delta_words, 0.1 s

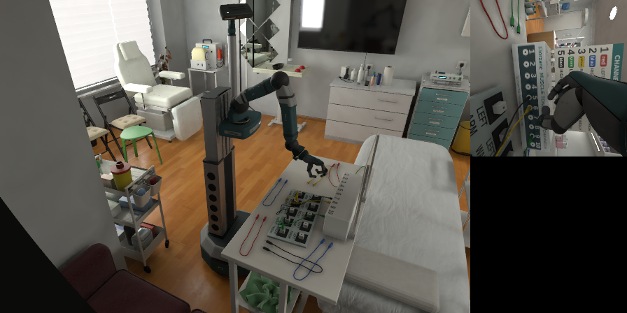R 429 922 1368, 9 72 -69, 98 -19 -7, 9, tips 18 30 106, 18 64 108, 7 43 74. Base. Camera 1915, -1 49 87, 100 3 0

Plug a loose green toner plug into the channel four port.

R right 65 down 2 away 29 tipaway 11 close 1t500501500i500500500m500500500 B500500500
